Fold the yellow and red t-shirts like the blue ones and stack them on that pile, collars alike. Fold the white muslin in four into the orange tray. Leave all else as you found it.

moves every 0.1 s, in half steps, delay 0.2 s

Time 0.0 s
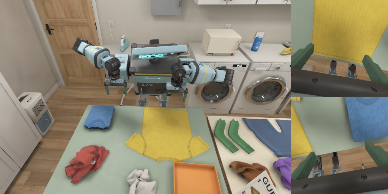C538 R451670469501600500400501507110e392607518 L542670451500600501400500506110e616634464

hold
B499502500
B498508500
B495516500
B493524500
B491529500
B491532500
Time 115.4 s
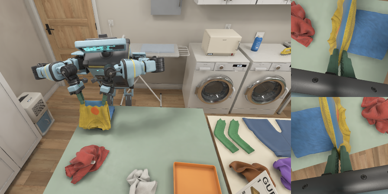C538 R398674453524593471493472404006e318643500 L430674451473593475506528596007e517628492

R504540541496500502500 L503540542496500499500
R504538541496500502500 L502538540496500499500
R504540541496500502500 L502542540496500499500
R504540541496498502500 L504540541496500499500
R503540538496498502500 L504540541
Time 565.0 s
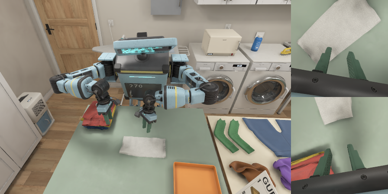C538 R443676416508599487484489402036e371638455 L496695414490598482444509583036e579635424

R439492488505504496500 L455508486504464501500e446498491
R439492488505504496500 L455508486503464500500
R441492488504504498500e481494528 L455510486503464500500
R440494489504504498505 L455510486502464501505
R439492488505506496500 L455508486502464501500
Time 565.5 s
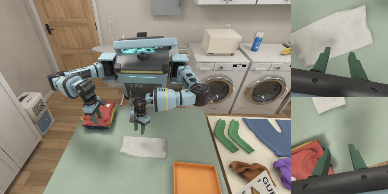C538 R429672413511599493481495402041e364638462 L485696411495599484421505561041e566635421

R441492488505506496500 L455510486503464500500
R450494489503504500500 L455518486503464502500
R461500492 L455528486503466502500
R464502495502502501500 L455532486500466503500
R465500496500502500503 L456532489500468503503
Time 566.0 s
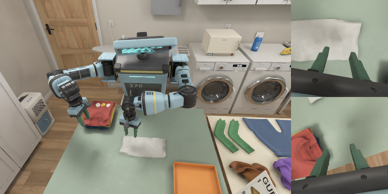C538 R413670409514599496477500403046e360638469 L473699407499599487405503531046e551638420

R474500495500502500500 L463542492502480501500e458520508
R484500495 L474548495503492500500
L487534497503500500500
hold
hold
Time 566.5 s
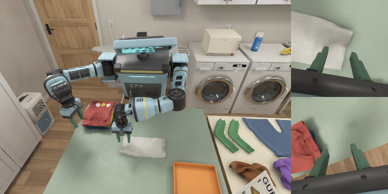C538 R406670408514599497475500403049e358638471 L463709404502599489400503509049e538645422

hold
R500500500
hold
hold
L503518512
L506534522
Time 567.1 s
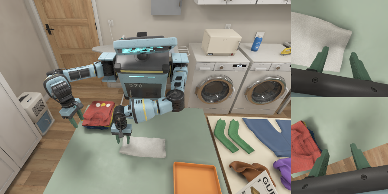C538 R406670408514599497475500403049e358638471 L462711404501599489400502510049e538646422

L506540522
L502532517
L500522510
L500514503
L500508500
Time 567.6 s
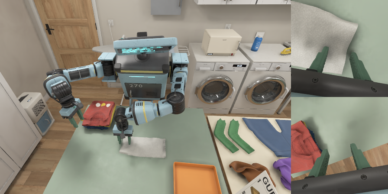C538 R406670408514599497475500403049e358638471 L463719408501599489400502510049e539650422

hold
hold
L503504500501500498492
L506504499500500497484
L508504499
L508504499500500497490
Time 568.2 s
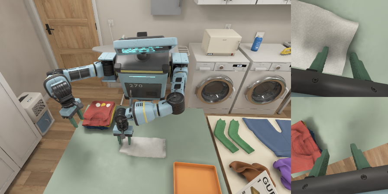C538 R406670408514599497475500403049e358638471 L463720408501599490400502510047e539651422

L510504497
L508504499500500497490
L508504499500500497490
L506504499501500498495
L508504499
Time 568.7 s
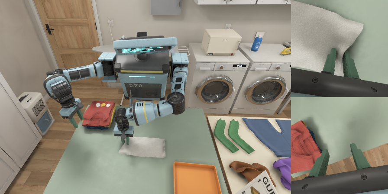C538 R406670408514599497475500403049e358638471 L465720408503599489401504510014e539650422

L508504499500500497495
L508504499
L508504499
hold
hold
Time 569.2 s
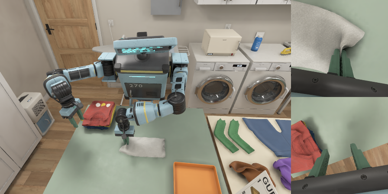C538 R406670408514599497475500403049e358638471 L466719408505599489401506510003e540650422

hold
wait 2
L504490498e498486499
L507476498
L507460498
L510454500500498503500
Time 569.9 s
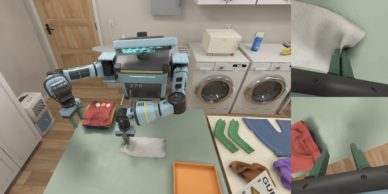C538 R406670408514599497475500403049e358638471 L467719408505599489401506510003e540649422

L517448498501498508500
L525448497502500514500
L534450496502500517500
L538454497503500520500
L538464497504500521500e581490500
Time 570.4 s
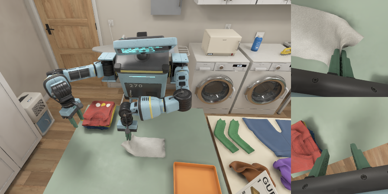C538 R406670408514599497475500403049e358638471 L471707408499599489400500509003e549643420

L532476497504500518500
L518488499501500511500
L506496499
hold
hold
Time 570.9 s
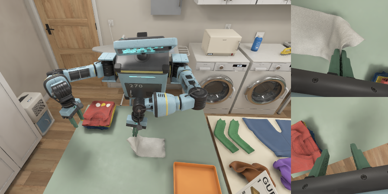C538 R406670408514599497475500403049e358639471 L480698407483598491402484509003e566641420

hold
L521496499501500511500
L544492496503500522500
L560494494504500531500
L565498495506502532500
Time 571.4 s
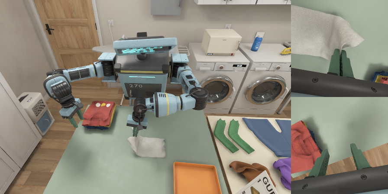C538 R406670408514599497475500403049e358639471 L481698407481598491402481509003e569642421

L565504495507502533500
L563508493507502531500
L555514494506502525500e580526547
L542514497504502521500
L535514497504500518500
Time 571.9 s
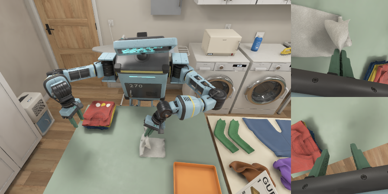C538 R406670408514599497475500403049e358639471 L498698405453588496412454508003e598651431

L535518497503500520500
L544524496504502524500
L551532496505502529500
L549534495507502531500
L541534496506502528500
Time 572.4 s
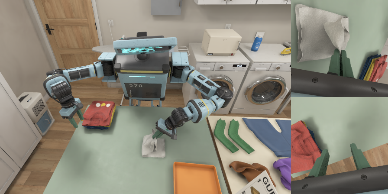C538 R406670408514599497475500403049e358638471 L509702404437577499423437508003e612658443

L528528496504502524500
L520522497503502520500
L511512499
L503504500500500503500
hold
